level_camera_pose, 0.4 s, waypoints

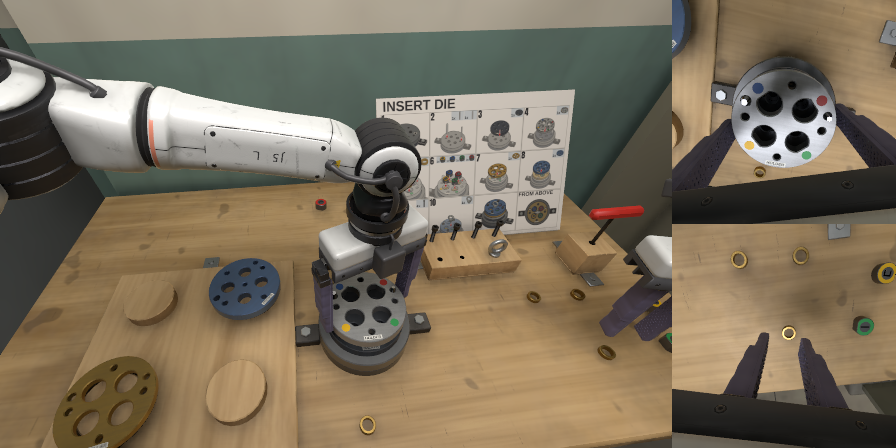R 433 432 235, 1 100 0, 99 -1 -14, 38. L 46 423 270, 0 100 0, 89 0 45, 123. Base. Camera 501, 0 68 73, 100 0 0
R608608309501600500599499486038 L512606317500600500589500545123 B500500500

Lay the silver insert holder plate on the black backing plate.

L511609318500600500589500545113
